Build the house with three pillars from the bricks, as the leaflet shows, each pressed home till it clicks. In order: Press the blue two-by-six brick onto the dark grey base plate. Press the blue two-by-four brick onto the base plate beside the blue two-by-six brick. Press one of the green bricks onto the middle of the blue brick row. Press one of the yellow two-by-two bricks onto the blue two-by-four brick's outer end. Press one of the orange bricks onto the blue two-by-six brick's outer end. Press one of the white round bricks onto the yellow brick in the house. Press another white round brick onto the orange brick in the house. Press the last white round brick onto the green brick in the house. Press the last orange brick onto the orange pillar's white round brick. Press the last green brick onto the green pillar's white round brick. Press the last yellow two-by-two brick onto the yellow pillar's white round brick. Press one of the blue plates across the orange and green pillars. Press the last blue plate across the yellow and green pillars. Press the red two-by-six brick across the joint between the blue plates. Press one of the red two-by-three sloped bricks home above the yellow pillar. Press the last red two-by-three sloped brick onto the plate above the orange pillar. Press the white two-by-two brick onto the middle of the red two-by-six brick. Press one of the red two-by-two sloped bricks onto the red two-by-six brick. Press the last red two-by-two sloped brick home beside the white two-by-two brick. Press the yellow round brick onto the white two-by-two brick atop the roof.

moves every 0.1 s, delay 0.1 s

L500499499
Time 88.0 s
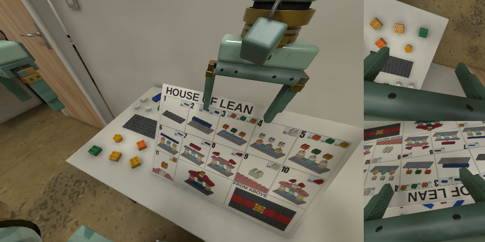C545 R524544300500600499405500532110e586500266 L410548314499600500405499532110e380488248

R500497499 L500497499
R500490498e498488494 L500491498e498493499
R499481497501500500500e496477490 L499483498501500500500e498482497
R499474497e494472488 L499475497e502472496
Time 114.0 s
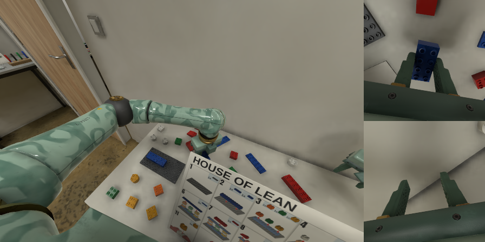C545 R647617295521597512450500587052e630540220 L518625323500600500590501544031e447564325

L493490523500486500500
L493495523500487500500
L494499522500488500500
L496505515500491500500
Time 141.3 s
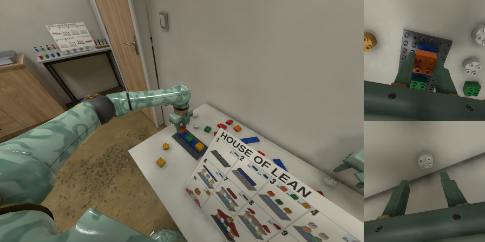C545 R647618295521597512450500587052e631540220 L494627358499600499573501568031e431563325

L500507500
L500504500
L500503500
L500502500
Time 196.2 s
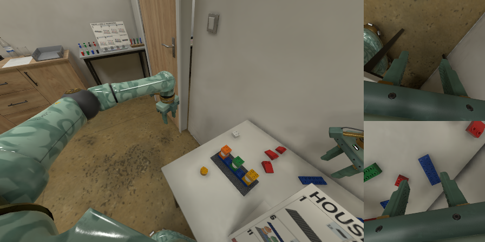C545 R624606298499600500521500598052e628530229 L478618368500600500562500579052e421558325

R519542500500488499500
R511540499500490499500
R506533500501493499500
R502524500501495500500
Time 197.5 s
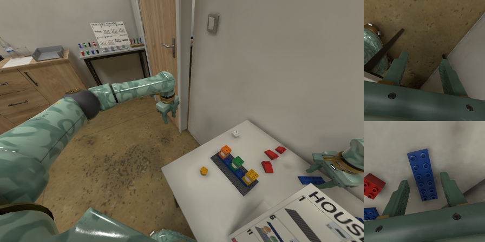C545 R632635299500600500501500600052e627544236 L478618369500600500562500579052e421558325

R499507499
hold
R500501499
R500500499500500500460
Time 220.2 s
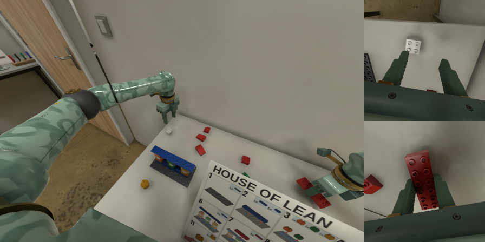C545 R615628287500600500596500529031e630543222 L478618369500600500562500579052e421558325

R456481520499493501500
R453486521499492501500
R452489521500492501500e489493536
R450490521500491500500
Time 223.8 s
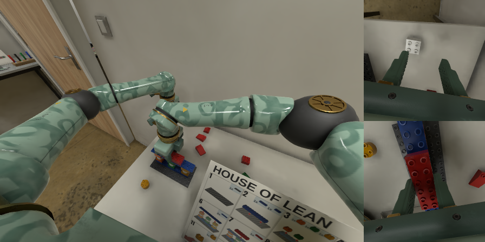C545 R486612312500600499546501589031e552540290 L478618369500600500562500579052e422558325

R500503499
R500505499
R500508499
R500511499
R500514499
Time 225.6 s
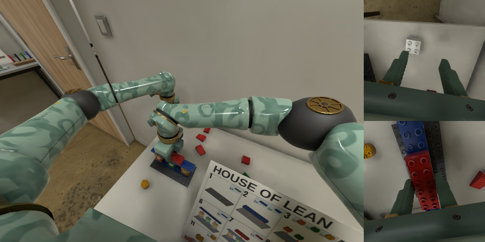C545 R486613312500600499546501589050e552541290 L478618369500600500562500579052e422558325

R500500500
hold
hold
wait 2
R501491499
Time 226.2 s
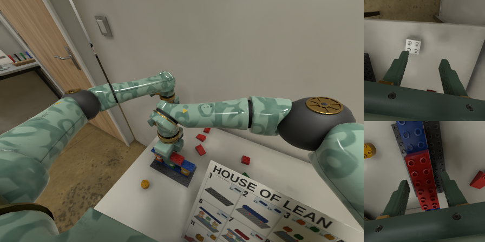C545 R486613313500600499546501589052e552541290 L478618369500600500562500579052e422558325

R504482499501502500500
R514477499501505500500
R525477498500507500500
R538485498499510500500
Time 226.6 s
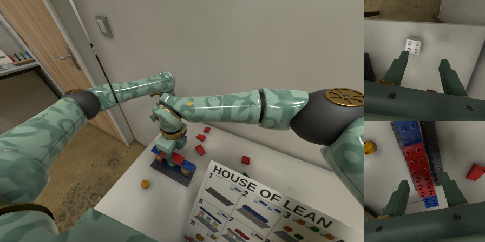C545 R492605312500600500552500586052e559535289 L478618369500600500562500579052e422558325

R545495501500512500500
R546501511500513500500
R541505522500514499500
R532508533500515499500
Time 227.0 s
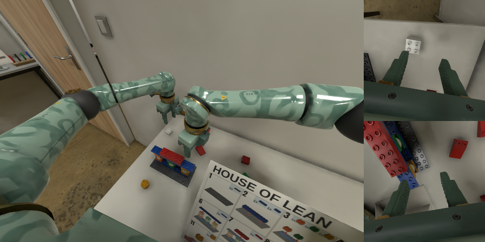C545 R508604315499600500565501576052e572534287 L478618369500600500562500579052e421558325

R522511540500515500500
R514523536500514500500
R510535527500513499500
R505540516501511499500
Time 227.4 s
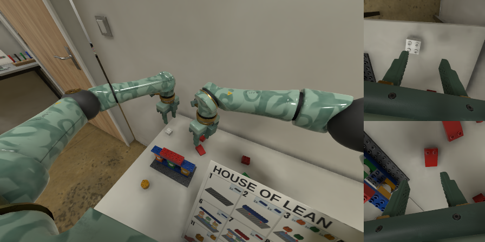C545 R517612330500600499580501560052e573538287 L478618369500600500562500579052e422558325

R502537508502509500500
R500530503501506500500
R500523501501504500500
R500512500
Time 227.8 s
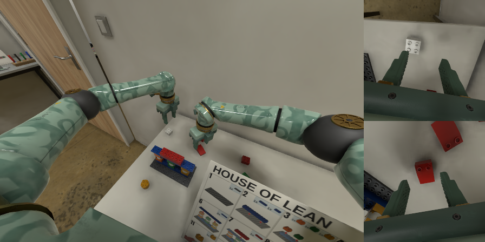C545 R518626334500600499586501550052e569549288 L478618369500600500562500579052e421558325

hold
hold
R500512499500501500500
R501523499500502500500
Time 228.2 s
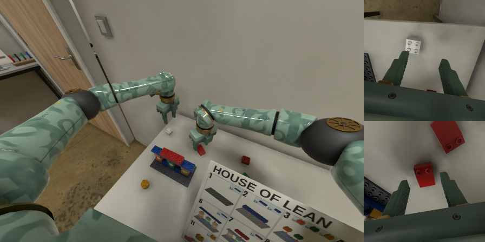C545 R518628334500600500587500549052e569551288 L478618369500600500562500579052e422558325

R501520499
R500510500
hold
hold
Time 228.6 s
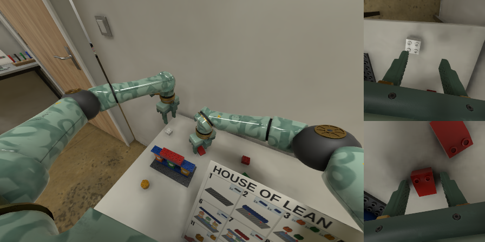C545 R519636334500600500588500548052e567556287 L478618369500600500562500579052e422558325

R500500499500500500460
R500500499500500500460
R500499499500500500460
hold
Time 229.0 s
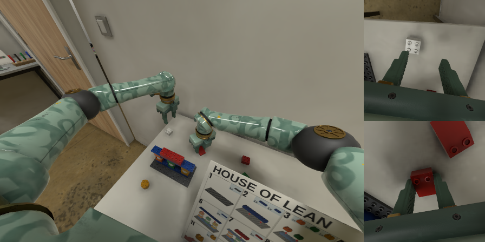C545 R519636334500600500588500548031e567556287 L478618369500600500562500579052e422558325

hold
hold
R500492499
R501483497500498500500
R502474492500495500500
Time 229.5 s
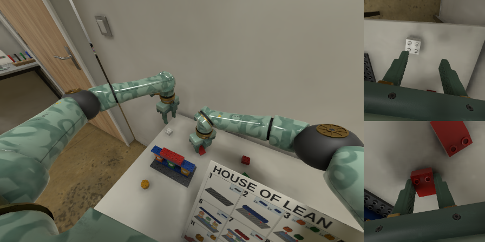C545 R519634334500600500588500548031e568555287 L478618369500600500562500579052e422558325

R503469485500492500500
R506470475499488500500
R508473466499485500500
R505476462499484500500
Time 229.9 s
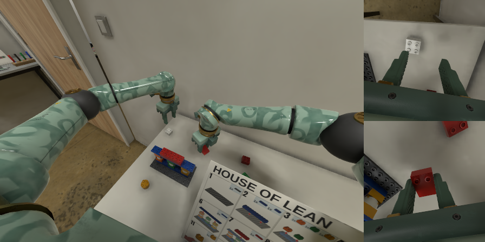C545 R521622326500600500580500560031e575546286 L478618369500600500562500579052e422558325

R499478463499484500500
R487478466498484500500
R477479471498485500500
R470481478499486499500
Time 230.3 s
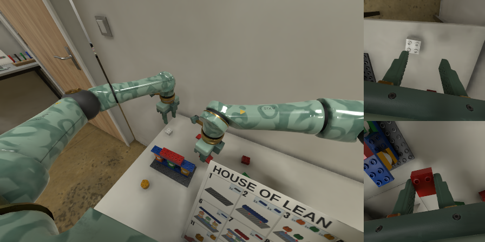C545 R518612311500600500564501577031e582538284 L478618369500600500562500579052e421558325

R469485483500487500500
R472492487499490500500
R477497490499493500500
R485503494500495500500
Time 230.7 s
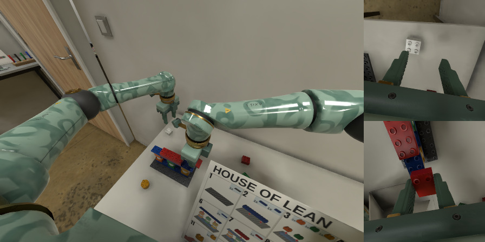C545 R506607304501600499550501587031e574534286 L478618369500600500562500579052e422558325

R492506497
R498505499500499501500
hold
R500500499
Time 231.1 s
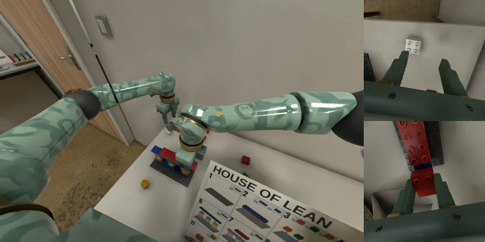C545 R503609303500600499546501589031e571535287 L478618369500600500562500579052e422558325

hold
R499500500
R498504501
R496508502501500500500
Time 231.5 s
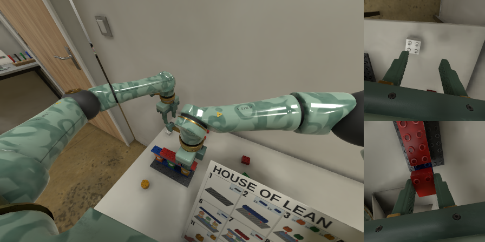C545 R503609304500600499546501589031e571535287 L478618369500600500562500579052e422558325

R496507502
R497505501
R498504500
R499503500
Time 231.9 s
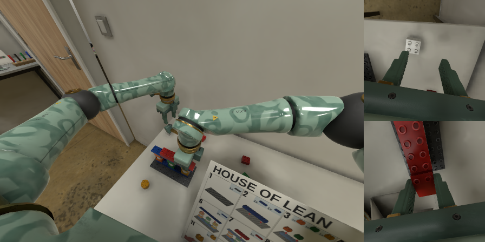C545 R501613304500600500547500589031e569537288 L478618369500600500562500579052e422558325

R500502500
R500503500
R500506500
R500508500
R500511500
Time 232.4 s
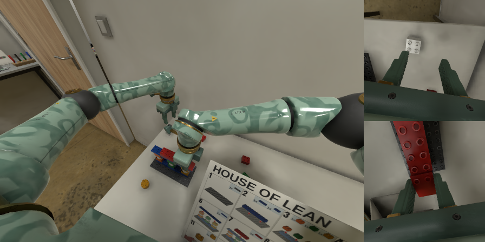C545 R501613305500600500547500589031e568537288 L478618369500600500562500579052e422558325

R500513500
hold
hold
hold
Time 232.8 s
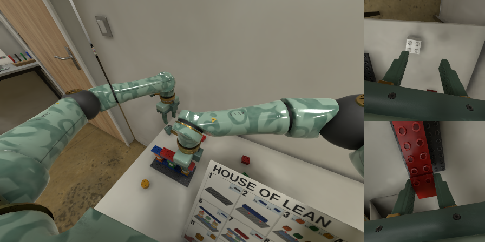C545 R501614305500600500547500588031e568538289 L478618369500600500562500579052e422558325

R501504500
R501499500
hold
hold
R500500499
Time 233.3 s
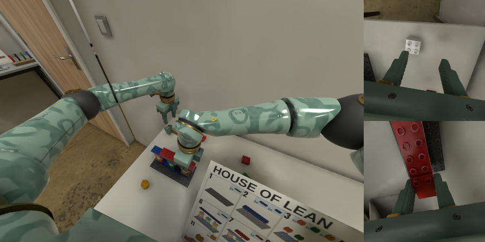C545 R502613305500600500546500589031e569538288 L478618369500600500562500579052e421558325

R499501500
R500502500
R500503499
R500505499
R500508499
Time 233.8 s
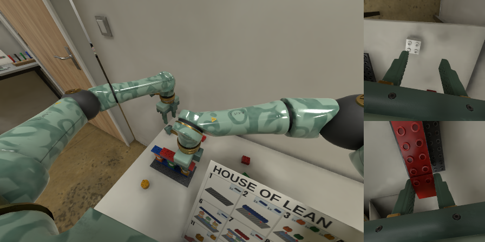C545 R501614305500600500546500589031e568538288 L478618369500600500562500579052e422558325

R501510499
R501511499
R501510499
hold
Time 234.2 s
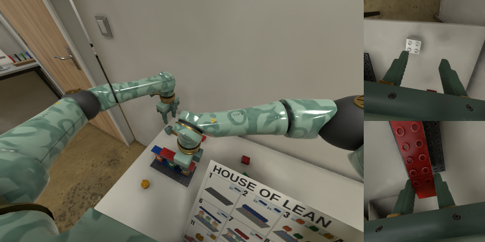C545 R501615305500600500546500589031e568539289 L478618369500600500562500579052e422558325

hold
R500504499
R500500499
R500499499
R500499499500500500521
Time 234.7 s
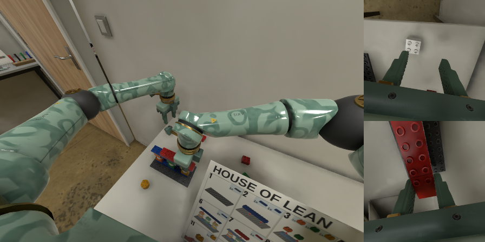C545 R501614305500600500546500589031e568538288 L478618369500600500562500579052e422558325

hold
hold
hold
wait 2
R500490499e501498500 L502492499
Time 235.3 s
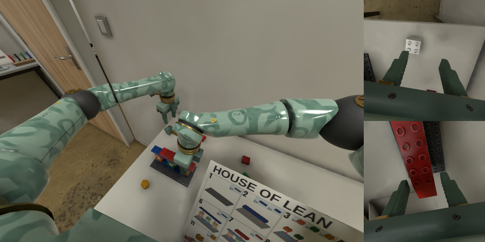C545 R501614305500600500546500589052e568538288 L478618369500600500562500579052e422558325

R500480499500501500500 L506485497
R502469500 L516483493
R503461499500502500500 L527487488500501500500
R506454498500503500500 L536496485
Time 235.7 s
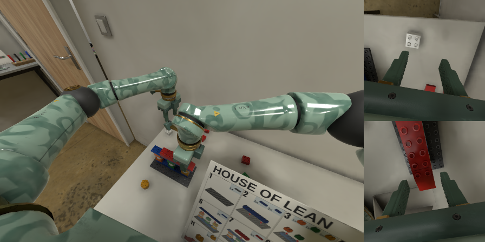C545 R502606304500600500547500588052e570534287 L482613367500600500562500579052e423556326

R510450497499503500500 L542505484500501500500
R515449496499503500500 L543511484500501500500
R519451494500504500500 L542513483500501500500
R524454492500504500500 L542515483500501500500
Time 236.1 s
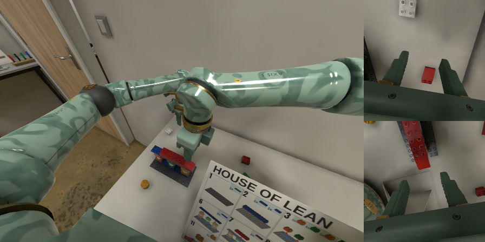C545 R507583303499600500551501586052e577519282 L501615360500600500563500578052e439557327

R530457491499504499500 L541517484501502500500
R537464489499504499500 L536517486
R542469488500504500500 L530518488
R545476487500504500500 L521516492
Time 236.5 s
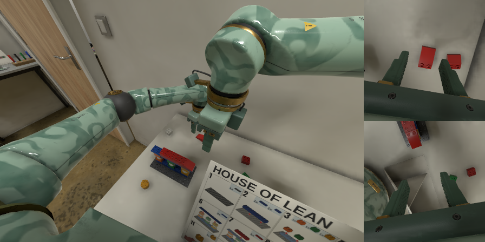C545 R520566299500600500556500583052e590509272 L517623354499600500564500576052e453561324

R548482485499504499500 L513514495
R550489485499504499500 L505509497
R551495485499505499500 L501503499
R552500484499505499500
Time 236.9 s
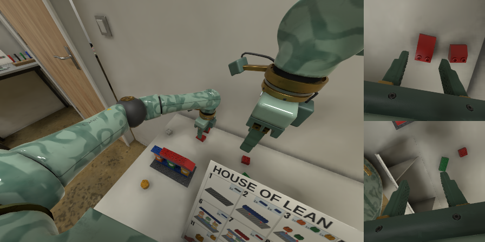C545 R538560294499600500560500580052e603508261 L522628353500600500564500577052e457564323

R551505484499504499500
R551512485500504499500
R548518486500505499500
R545525486499505499500
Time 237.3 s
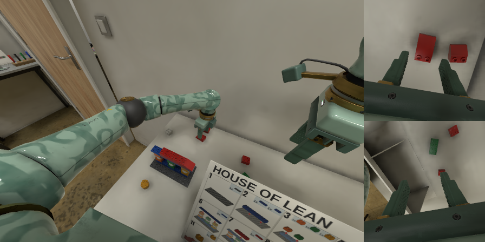C545 R560562288499600500565500576052e617512244 L522628353500600500564500576052e457564323

R541532487499504499500
R536538489500504499500
R531543490500504500500
R525547491500504500500
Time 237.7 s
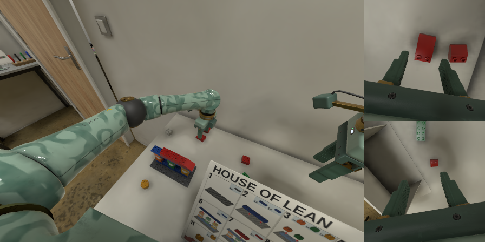C545 R577575283500600500570500571052e626522230 L522628353500600500564500576052e457564323

R521550493500504499500
R516551495500504499500
R512551495500504499500
R509551496500503500500
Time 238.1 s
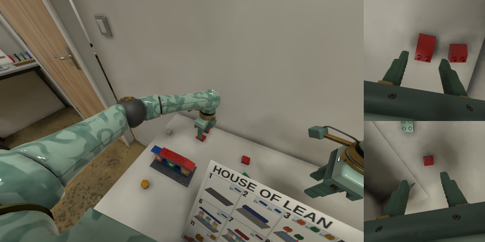C545 R587598280500600500575501566052e630535223 L522628353500600500564500576052e457564323

R507551497501503500500e500517502
R504548498
R502541498501502500500
R501532499500502500500
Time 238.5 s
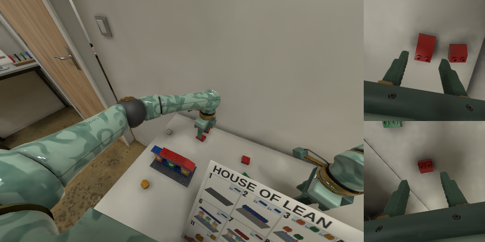C545 R590617279500600500577500563052e630541224 L522628353500600500564500576052e457564323

R500523499
R500512500
hold
hold
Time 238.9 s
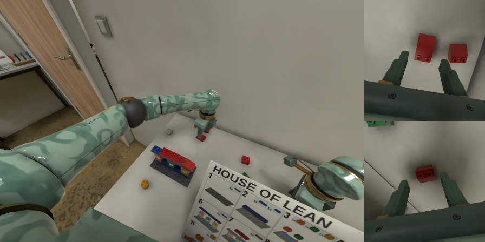C545 R590628279500600499578501562052e630545226 L522628353500600500564500576052e457564323

hold
L499508500
L497517501
L497520501499499500500
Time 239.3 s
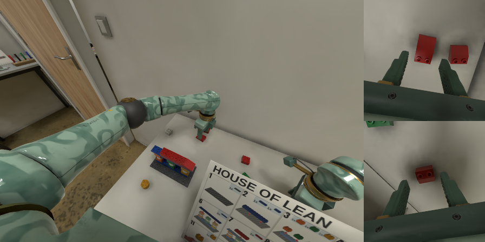C545 R590628279500600500578501562052e630545226 L522630353500600500565500576052e457564323

L497517501
L498512501
L499507501
L500502500
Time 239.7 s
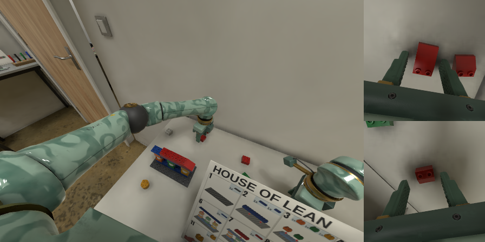C545 R590628279500600500578500562052e630545226 L520637353500600499564501577052e458568321

hold
L500500499501500500460
L499500500500500500460
L499500500500499500460
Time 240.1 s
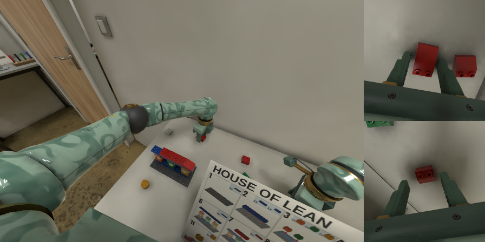C545 R590628279500600500578500562052e630545226 L521638353500600500564500577031e458569321

L500499500500499500490
L500499499500500500490
L500499499500500500490
hold
hold
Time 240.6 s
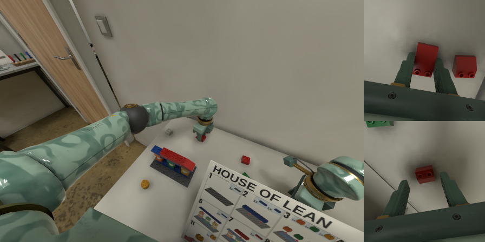C545 R590628279500600500578501562052e630545226 L521638353500600500563500577031e458569321

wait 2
L497490500
L494481501
L484474503500499500500
L474472505500498500500
